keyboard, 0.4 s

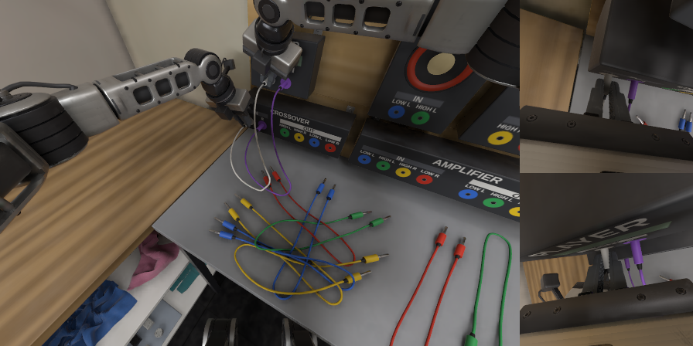R 19 224 506, -4 83 55, 82 35 -46, 10. L -44 354 512, 36 87 33, 86 -17 -49, 10. Base. Head 0 49. Camera 1245, 0 75 66, 100 0 0

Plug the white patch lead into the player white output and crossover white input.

R> a3 s2 z13 L> a3 s1 z13
